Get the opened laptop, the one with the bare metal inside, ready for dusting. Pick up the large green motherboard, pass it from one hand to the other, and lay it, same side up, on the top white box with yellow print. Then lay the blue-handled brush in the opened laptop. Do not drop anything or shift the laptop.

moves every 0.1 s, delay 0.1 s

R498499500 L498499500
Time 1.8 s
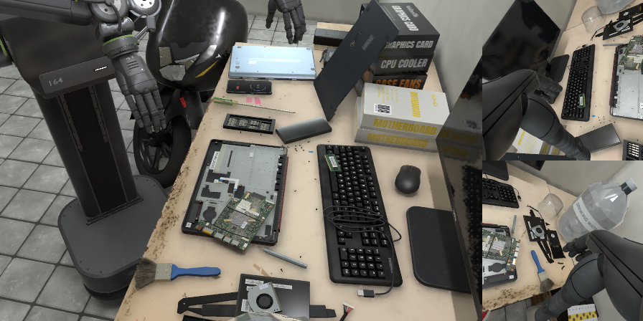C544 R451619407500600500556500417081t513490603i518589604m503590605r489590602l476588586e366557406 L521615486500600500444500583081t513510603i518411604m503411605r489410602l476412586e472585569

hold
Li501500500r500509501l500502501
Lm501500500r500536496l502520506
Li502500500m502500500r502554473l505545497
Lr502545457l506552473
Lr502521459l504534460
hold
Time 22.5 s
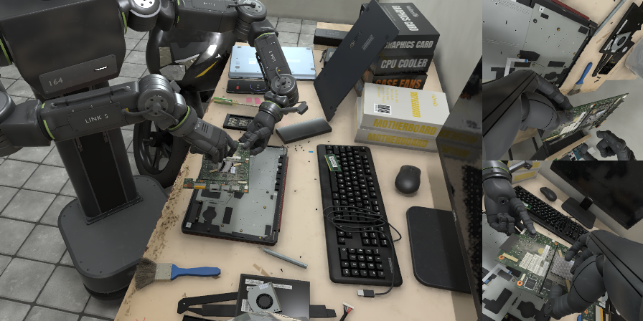C544 R482649407501599516599502484026t513513590i514566592m505536562r492534555l482533550e384612389 L502657423450472418514404524000t513464604i519455605m505455605r492466548l482466544e500627534

R492499485499515500500 L534490493496474503500
R491499483498516500500 L535491495496474503500
R491499483498516500500 L536492498497474503500
R490499482498517500500 L537493501497474503500
R490499482498517500500 L538494504497474503500
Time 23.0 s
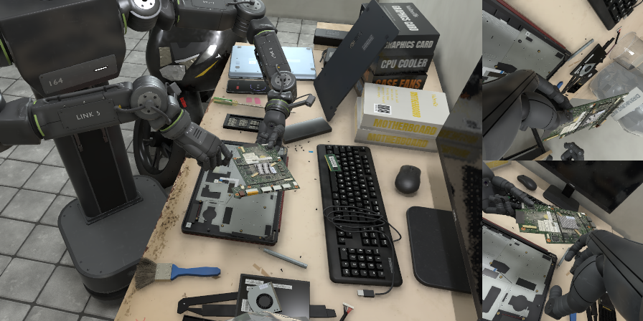C544 R479649401504599514593501464026t513513590i514566592m505536562r492534555l482533550e381610387 L517653420480467408507406533000t513464604i519455605m505455605r492466548l482466544e500626536

R490499482498517500500 L538495507498473503500
R491499483498517500500 L538496510498473503500
R491499482499517500500 L538497513498473503500
R491499482499518500500 L537498516499474503500
R490500482498518500500 L537499518499474503500
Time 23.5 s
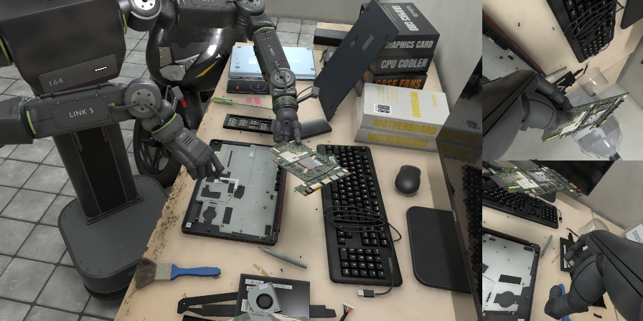C544 R476649393507599511583500444026t513513590i514566592m505536562r492534555l482533550e379609386 L533652423514464408499407536000t513464604i519455605m505455605r492466548l482466544e499624539

R490500482498517500500 L536499521500474503500
R490503482498517500500 L534500523500473502500
R491507482498517500500 L533501526501473502500
R491514483498517500500e501498501 L531502529501473503500
R491520483498517500500e504497502 L531503531502474503500
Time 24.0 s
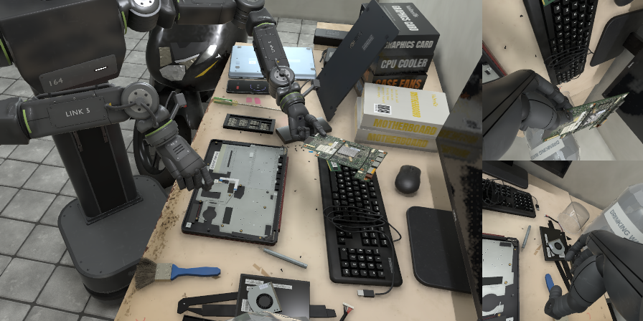C544 R473650386509599507567499426026t513513590i514566592m505536562r492534555l482533550e378609386 L548653432546465418490406534000t513464604i519455605m505455605r492466548l482466544e499621541

R491525483498517500500e503498502 L529503533502474503500
R491528482498517500500e503504502 L526504535502474502500
R491530482499517500500e505511502 L524504537503474502500
R491531482498517500500e506514503 L522504540503474502500e498500504
R490532482498518500500e507516504 L520504541504474503500
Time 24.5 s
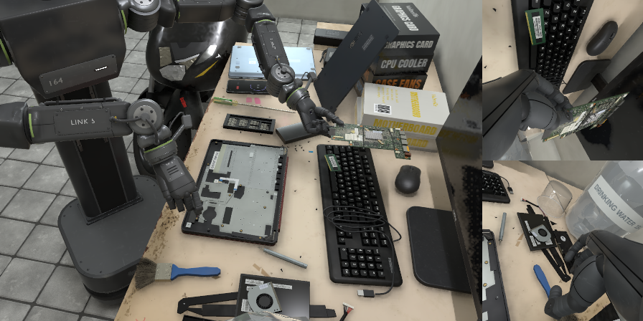C544 R471659379510599503551497414026t513513590i514566592m505536562r492534555l482533550e379609386 L559655444570470435484405527000t513464604i519455605m505455605r492466548l482466544e498619542

R490532482498518500500 L517505543504473503500
R491532482498518500500 L514504544504474502500
R491533483498517500500e510516507 L512504545505474502500
R491533483498517500500e511512508 L511504546505474502500
R491532483498516500500e513510509 L511506548506474502500
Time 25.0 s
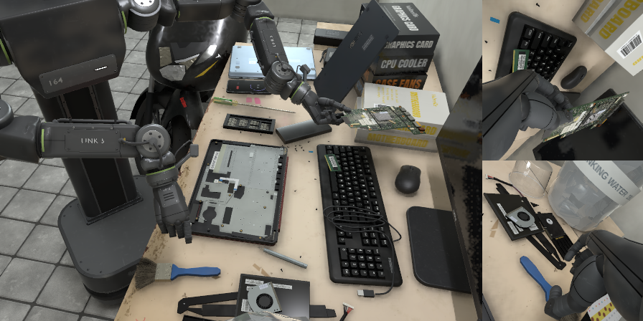C544 R468674372510600498527496404026t513513590i514566592m505536562r492534555l482533550e382616388 L567657463590476464480403515000t513464604i519455605m505455605r492466548l482466544e497618545

R492531484498515500500e513512510 L513508548505474502500
R492531486499513500500 L519511548504476502500
R493530488499512500500 L523513543503478501500
R494527491499510499500 L525514537502482501500
R495523493499507500500 L523512529501486500500
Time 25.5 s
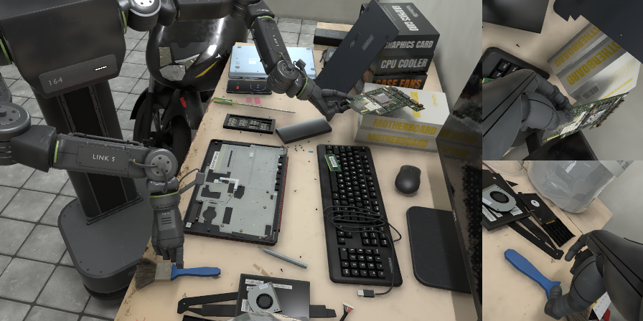C544 R465685366509599495510494401026t513513590i514566592m505536562r492534555l482533550e385621391 L573661480598480490481402503000t513464604i519455605m505455605r492466548l482466544e497618545

R496517496499505500500 L520509522501490500500
R497510497 L513506515
L507503508500497499500t506465478i497517491m498520487r500499499l500499499
hold
L500499502500499499500
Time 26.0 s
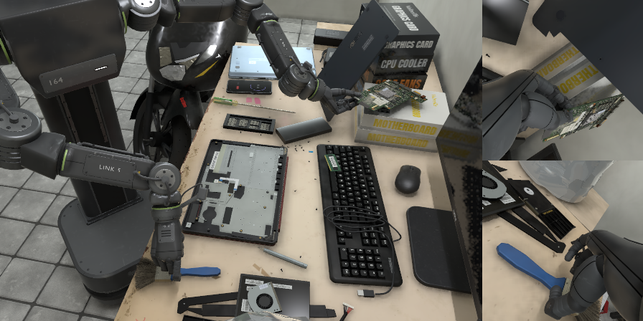C544 R464692364509599494503493400026t513513590i514566592m505536562r492534555l482533550e387625393 L581665489598481503481402499000t513464604i519455605m505455605r492465548l482466543e498620543

hold
hold
hold
hold
hold
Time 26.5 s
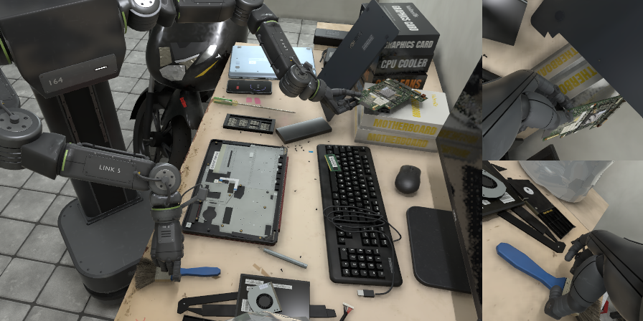C544 R464692364509599494503493400026t513513590i514566592m505536562r492534555l482533550e387625393 L581665490598481503481402499000t513464604i520455605m505455605r492465547l482465543e498620543

L499500501500501500500
L499503502500501501500
L499504502501502501500
L499505502501502501500
L499505502501502501500
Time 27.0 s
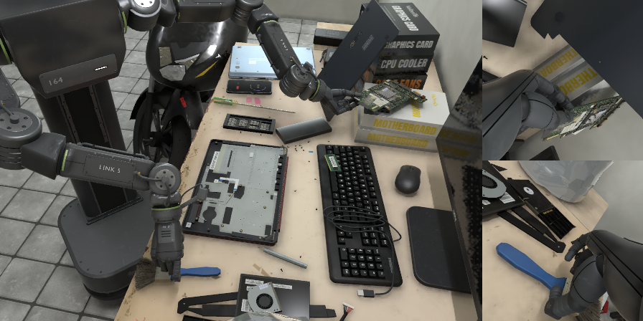C544 R464692364509599494503493400026t513513590i514566592m505536562r492534555l482533550e387625393 L581666490598482503482402499000t513464604i520455605m505455605r492465547l482465543e498620543

L499505502500502502500
L499504502
L499504502500502501500
L499504501
L499504501
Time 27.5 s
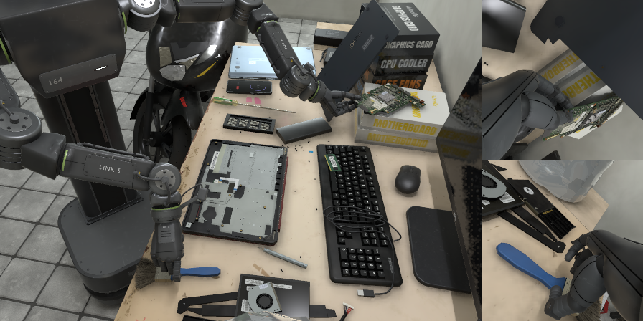C544 R464692364509599494503493400026t513513590i514566592m505536562r492534555l482533550e387625393 L581669490599484500484401499000t513464604i520455605m505455605r492465547l482465543e498620543

L499503501i496516492r499499500
L499502501500500500500
L498502501
L498501500
hold
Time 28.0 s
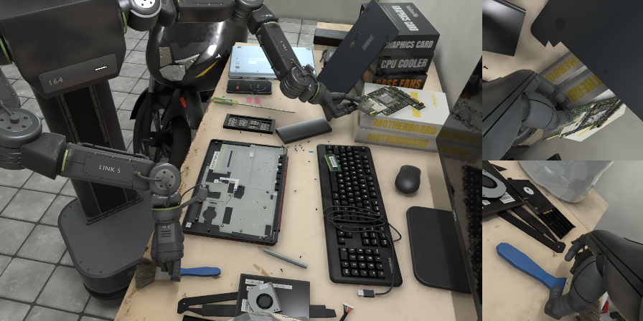C544 R464692364509599494503493400026t513513590i514566592m505536562r492534555l482533550e387625393 L582671491599484499484401499000t513464604i520455605m505455605r491464547l482465543e498621543

L499500500
hold
hold
hold
Lt504472485i497512495m498515491
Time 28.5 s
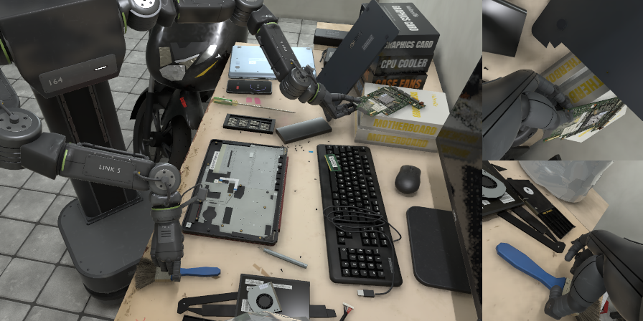C544 R464692364509599494503493400026t513513590i514566592m505536562r492534555l482533550e387625393 L581671491599484499484401499000t513464604i520455605m505456605r491464547l482465543e498621543

Lt501490496i499504498m499505497
Lt500501500i500499500m500499500
Lt500501500i500499500
Lt500501500i500498500m500498500
Lt500501500i500498500m500498500
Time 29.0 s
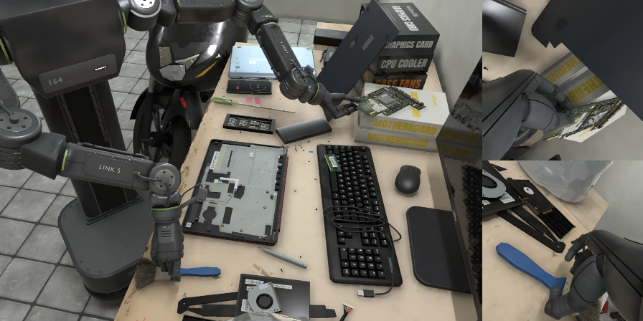C544 R464692364509599494503493400026t513513590i514566592m505536562r492534555l482533550e387625393 L582671491599484499484401499000t513467605i520454605m505454605r491464547l482465543e498621543

Lt500506500i500494500m500494500r500501501l500500501
Lt500512499i500490500m500491500r500501504
Lt500510499i500493500r500501503l501502504
Lt500506500r500501505l500501503
Lr500501504l501501505
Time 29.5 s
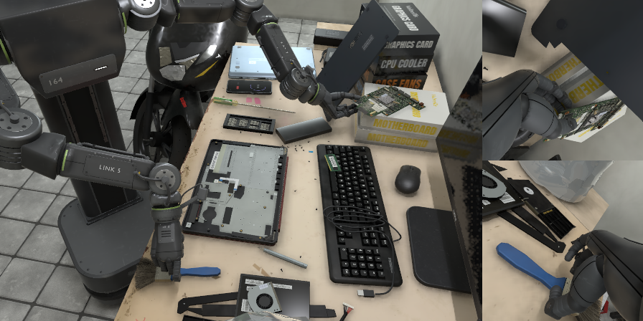C544 R464692364509599494503493400026t513513590i514566592m505536562r492534555l482533550e387625393 L582671491599484499484401499018t513476604i520445605m505446605r491465550l482466544e498621543

Lr500501504
R499500500 Lr500500502l501501503
R499503500 Lr500500502l500500501
R499506500500501499500 L498498500l500500501
R499508500 L494498500
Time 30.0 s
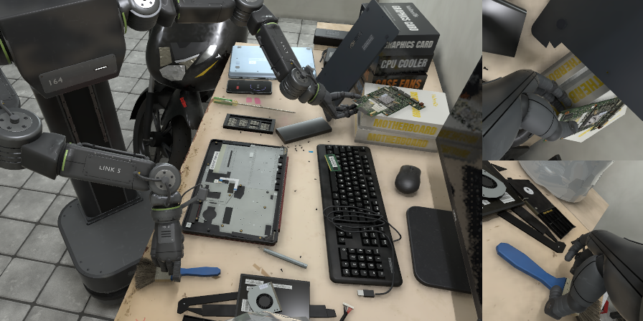C544 R464692364509599494503493400026t513513590i514566592m505536562r492534555l482533550e387626394 L582671491599484499484401499021t513478605i520445605m505444605r491466555l482467549e498621543

R499509500 L488498501
R499508500499501500500 L481499501
R499508500 L474499501
R499507501 L467497498500502500500
R499507501 L461495495500504500500
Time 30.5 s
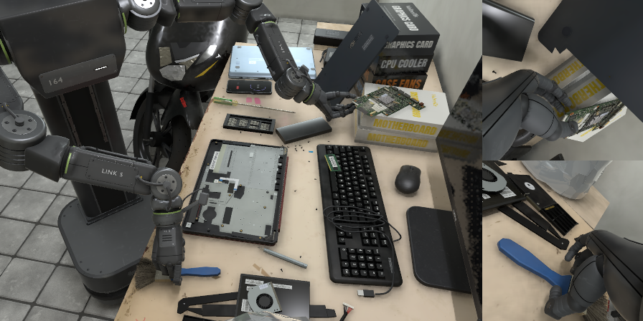C544 R465695363509599493501493400026t513513590i514566592m505536562r492534555l482533550e388628395 L577671491599484499484401499021t513478605i520445605m505444605r491466556l482467550e497620545

R499506500 L458492488500508500500
R499505500 L457489484500511500500
R499504500 L460488482500512500500
R499504501 L465488483500511500500
R498503501 L472491485500509500500
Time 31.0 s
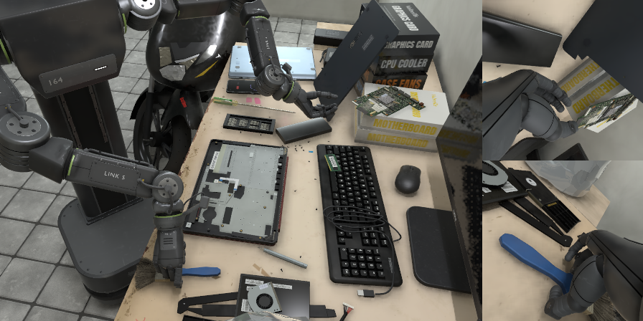C544 R465698363509599493501493400026t513513590i514566592m505536562r492534555l482533550e389629396 L562669486598485489485401500021t513478605i520445605m505444605r491466556l482467550e495616549

R498502501 L479493489500507500500
R498501500 L486495493
hold
R499500500
hold
